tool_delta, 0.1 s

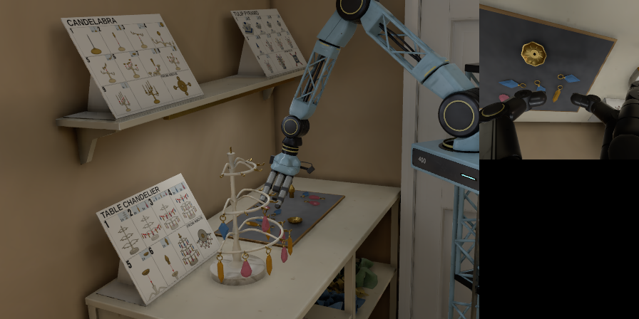R 110 665 1919, -25 97 -3, -34 -11 -93, 40, tips 0 -33 158, 30 125 157, 0 30 161, -30 122 159. Base. Camera 788, -1 26 97, 100 5 0

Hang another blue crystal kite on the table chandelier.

R473474539494497472500t500500500i500500501m500500500r500503497 B500500500
